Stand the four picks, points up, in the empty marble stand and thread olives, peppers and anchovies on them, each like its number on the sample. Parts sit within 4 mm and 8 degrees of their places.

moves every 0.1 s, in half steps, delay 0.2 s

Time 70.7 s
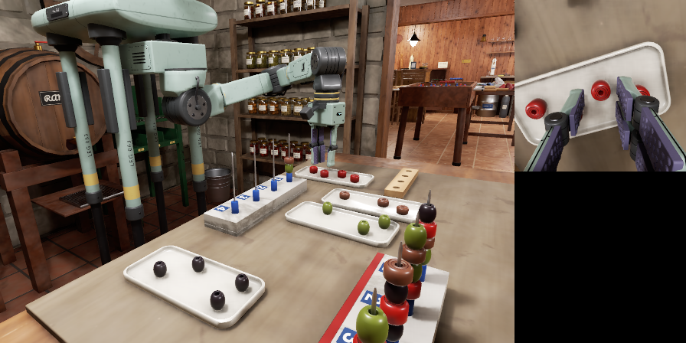C517 R543557458500600500440500580032e516507544

hold
R500502500
R500508500
R500518502
R500528502
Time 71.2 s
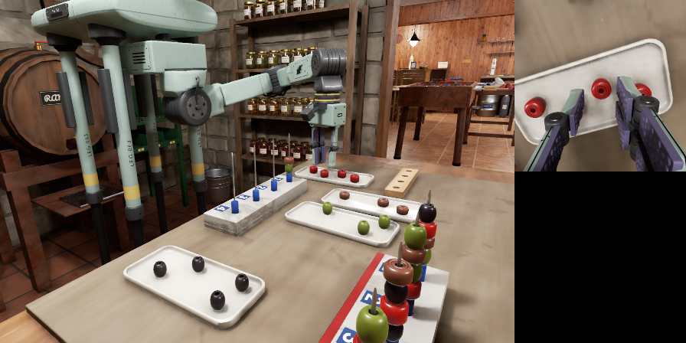C517 R543557458500600500440500580032e516507544

R500530500
R500524500
R500516500
R500508500
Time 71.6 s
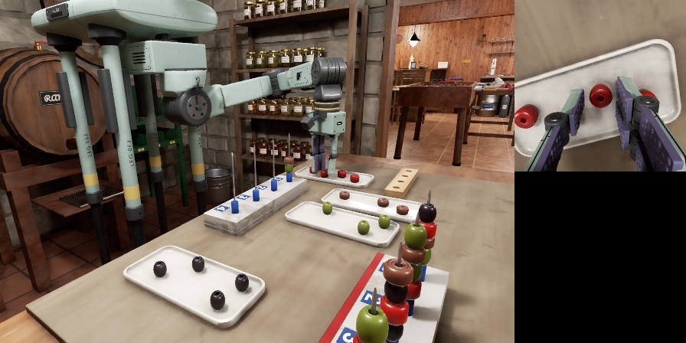C517 R543563458500600500440500580032e516510544

R500504500
hold
R500500500500500500487
hold
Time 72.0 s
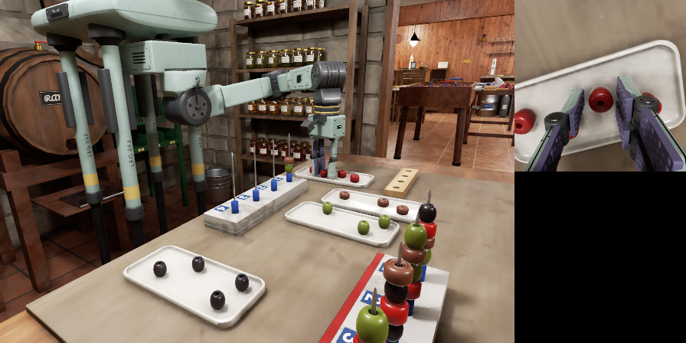C517 R543565458500600500439500580032e517511545

hold
hold
hold
hold
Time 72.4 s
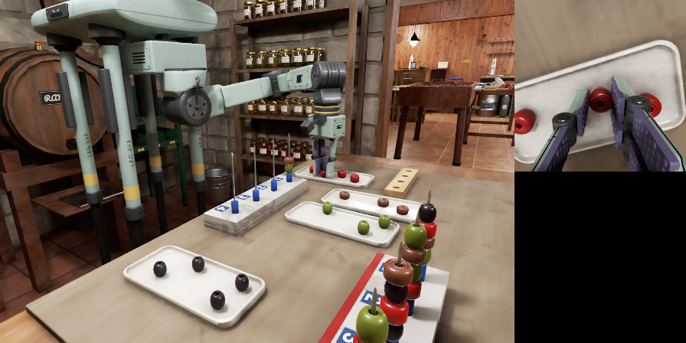C517 R543565458500600500439500580021e517511545

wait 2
R500486500
R500466500
R498438498
R494416494
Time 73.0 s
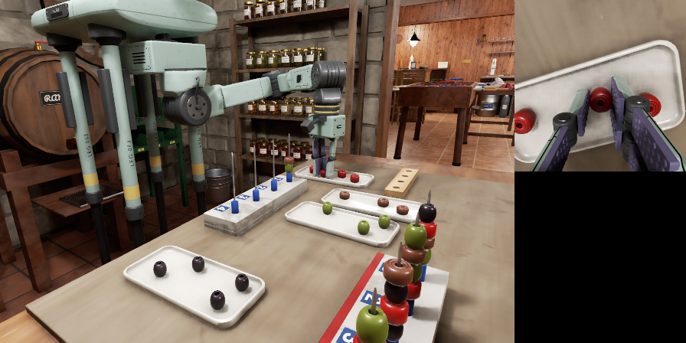C517 R543564458500600500439500580020e516510545

R484402484
R470404472
R454416456
R440430442
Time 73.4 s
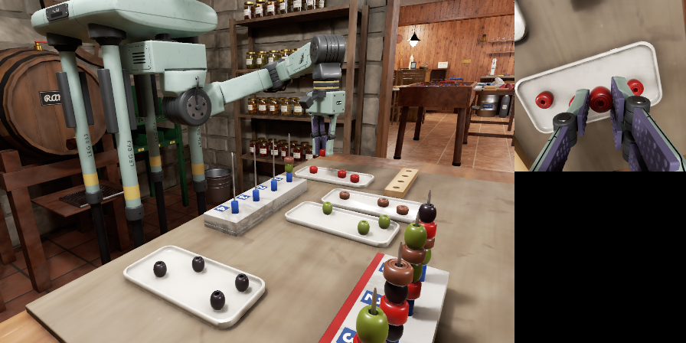C517 R541544456500600500439500580020e516499541

R432448436
R430458434e510450446
R436468438
R448478450
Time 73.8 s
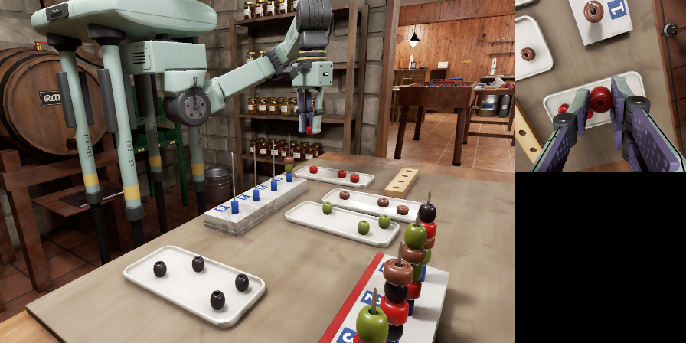C517 R530532446500600500439500580020e519491533

R462490464
R476498478
R488500488
hold
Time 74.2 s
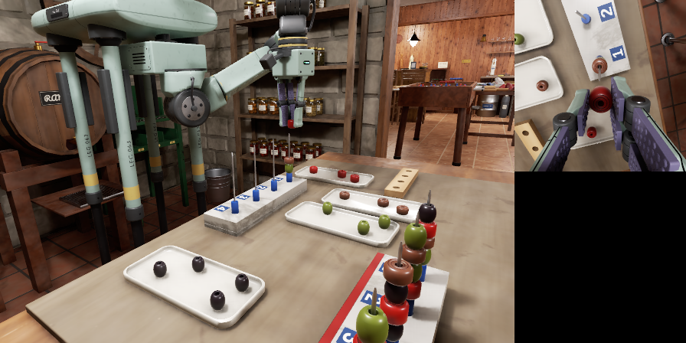C517 R518526434500600500440500580020e520483523

hold
hold
R500508500
R500516500
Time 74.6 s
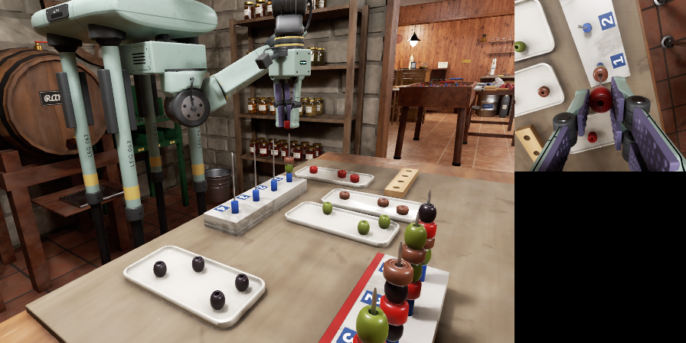C517 R517526433500600500440500580020e520483522

R500522500
R500526500
R500538500
R500546500
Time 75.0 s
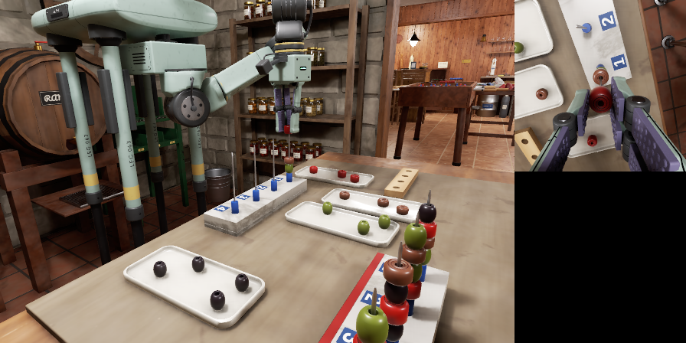C517 R517531433500600500440500580020e521484523

R500548500
R500544500
R500534500
R500522502
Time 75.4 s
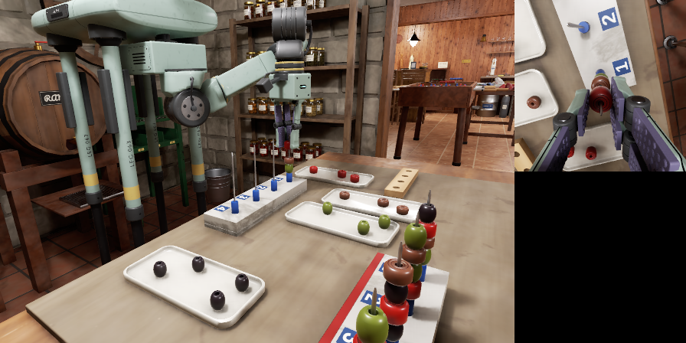C517 R517540433500600500439500580020e523488523

R500510500
hold
R500500500
hold
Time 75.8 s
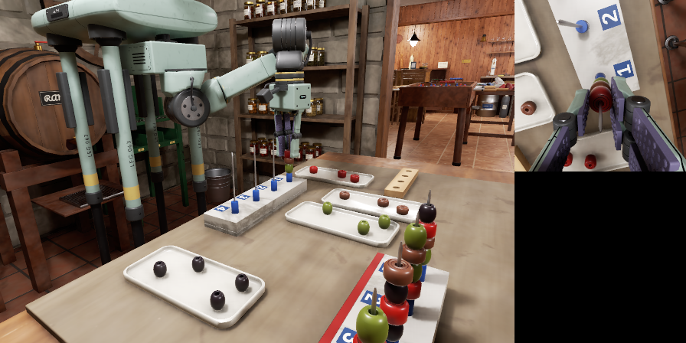C517 R517544433500600500440500580020e523490524

R500500500500500500511
hold
hold
hold
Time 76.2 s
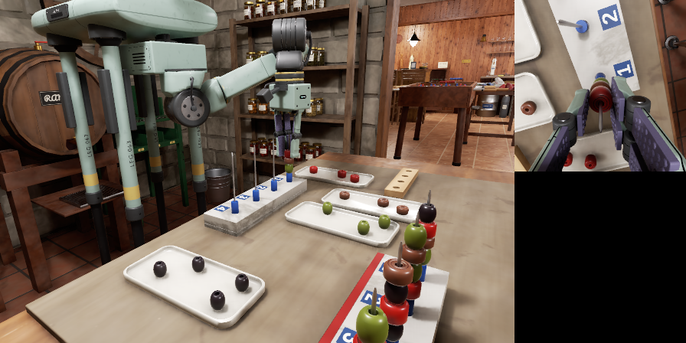C517 R517544434500600500440500580023e523490524

R500498500
R500486500
R500468500
R500440500
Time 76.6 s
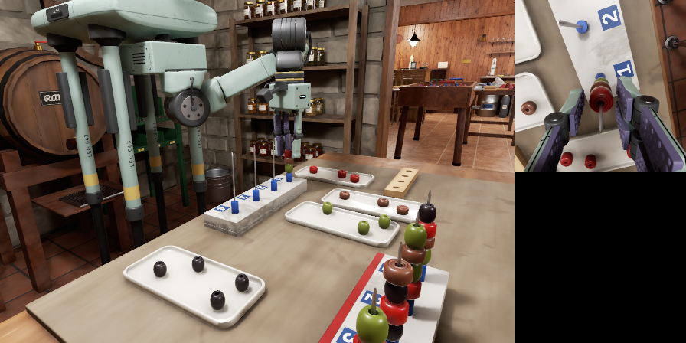C517 R517543433500600500440500580032e523490524

R500418498
R492408486
R480410470e500464456
R464434444e516476428
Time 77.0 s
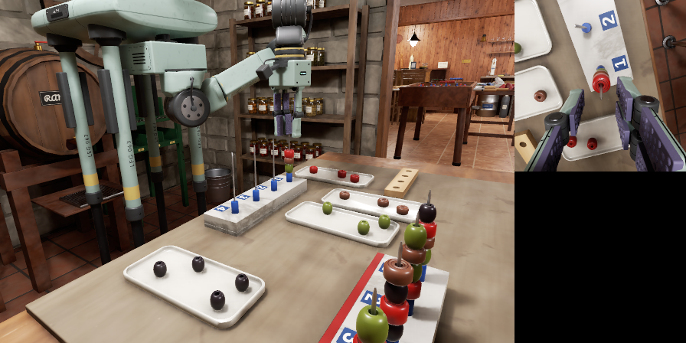C517 R516527432500600500440500580032e521483521

R450466422500500500496e520482410
R442492410e526498394
R442510408e520502394
R442518410e518510392
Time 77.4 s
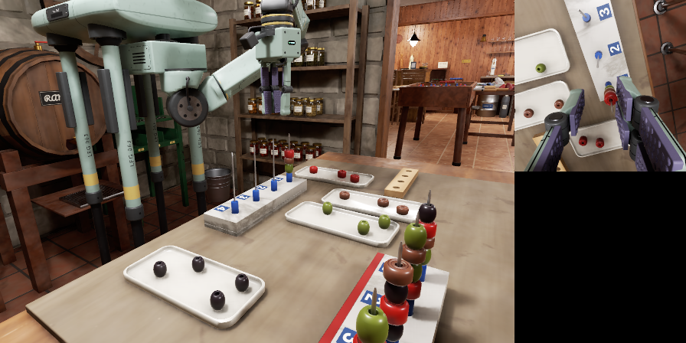C517 R508517420500600500440500580029e524479509

R442520410e512516392
R442522410e502510396
R442524410e490504398
R442522410e490520392
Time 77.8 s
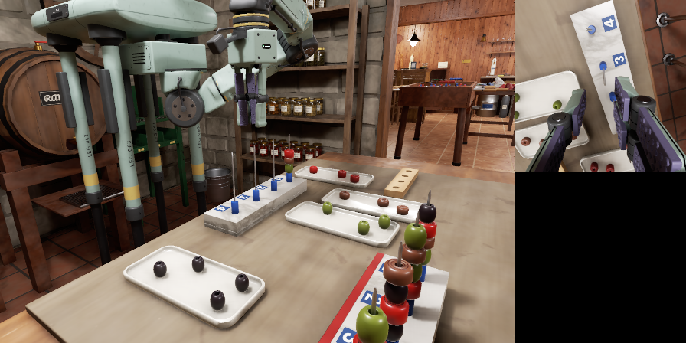C517 R496521401500600501440499580028e527481485

R440522410e486526392
R442524410
R440524408
R442524408
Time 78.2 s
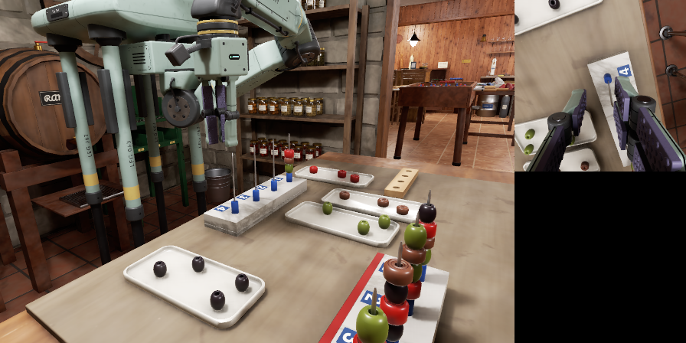C517 R483525382500600501440499580028e525484462

R444528410
R448540416
R450554422
R460572436
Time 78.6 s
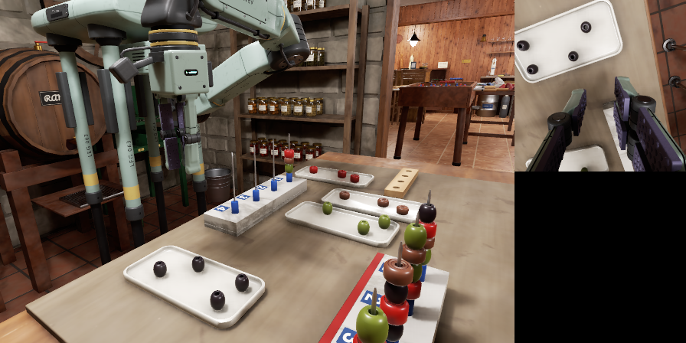C517 R471531362500600501439499580028e516485442

R472584454
R486586474
R496574490
R502552498
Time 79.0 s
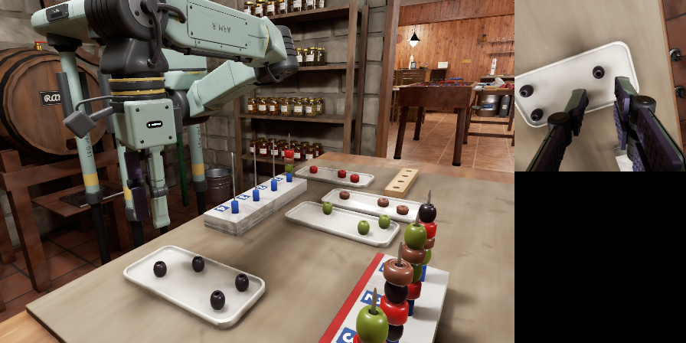C517 R462547350500600501439499580028e508492429

R502536502
hold
R500506500
R500500500
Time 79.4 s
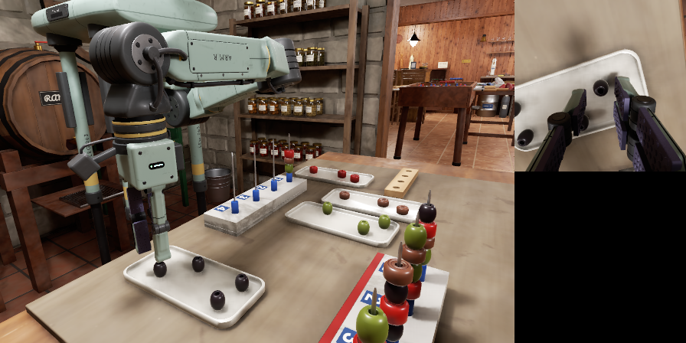C517 R462557350500600500439500580028e509498427

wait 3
R500510500
R500520500
R500528500
R500528500
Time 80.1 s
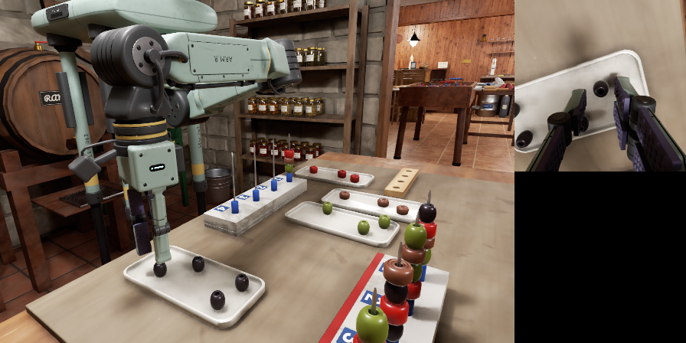C517 R462558350500600500439500580028e510498427

R500522500
R500516500
hold
R500504500
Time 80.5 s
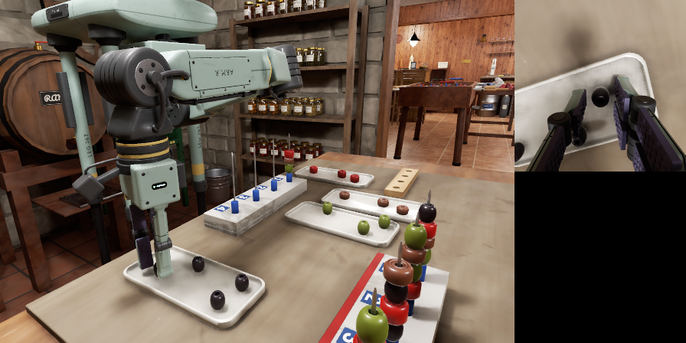C517 R462564350500600500439500580028e510501427

R500502500500500500486
hold
hold
hold
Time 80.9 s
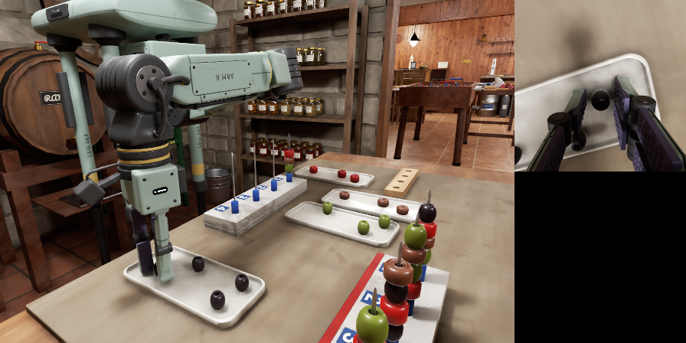C517 R462564350500600500439500580027e510502427

hold
hold
R500484500
R500466500
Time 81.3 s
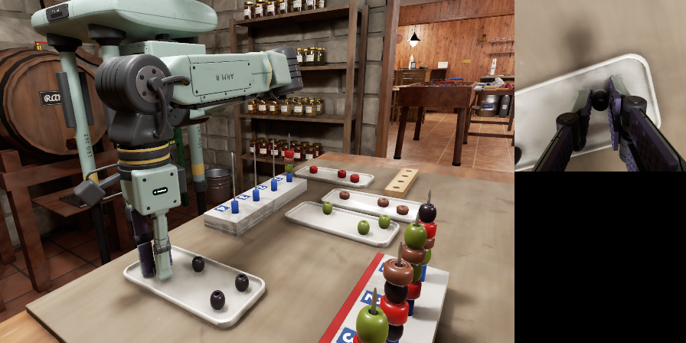C517 R462565350500600500439500580016e510502427

R500438500
R502416500
R504402506
R510398516
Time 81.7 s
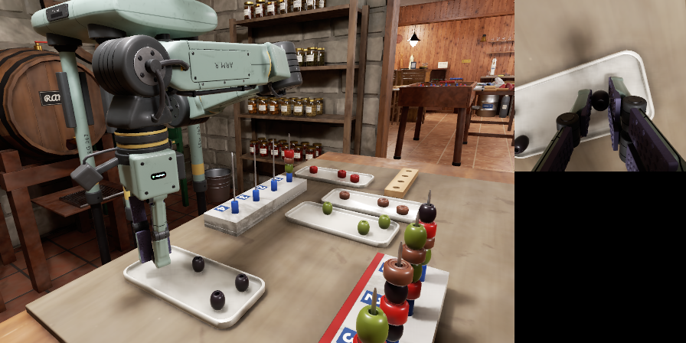C517 R462555350500600500439500580016e509496428

R524408538
R538422558
R550444576
R556464586
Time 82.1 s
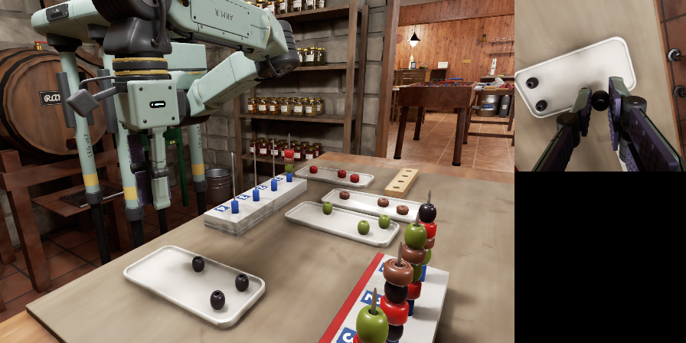C517 R466535356500600499439500580016e511487435

R558480590
R558486590
R560488592
R562488594
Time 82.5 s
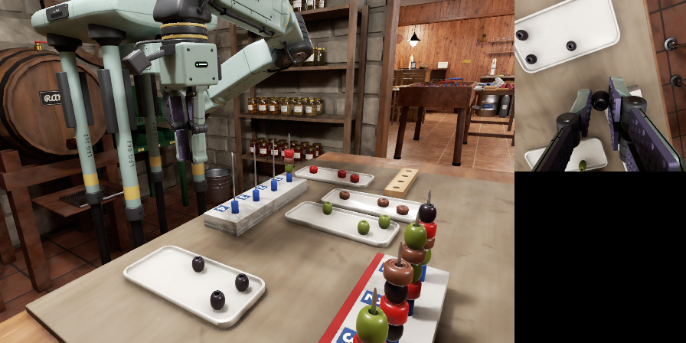C517 R476527371500600499440501580016e519484450

R558488592
R558488592
R560488592
R562488592
